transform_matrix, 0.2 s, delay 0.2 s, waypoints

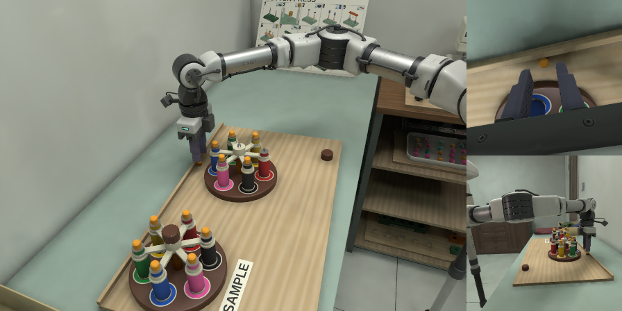R 842 124 53, 0 1 -100, 14 -99 -1, 29. Base. Camera 406 742 576, 39 -71 -58, -89 -45 -5
matrix: 0.990 0.138 0.000 0.842 0.138 -0.990 0.006 0.124 0.000 -0.006 -1.000 0.053; gripper: 0.029
base: 0.000 0.000 0.000

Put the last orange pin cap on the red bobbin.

matrix: 0.990 0.140 0.005 0.842 0.140 -0.990 0.007 0.124 0.006 -0.006 -1.000 0.029
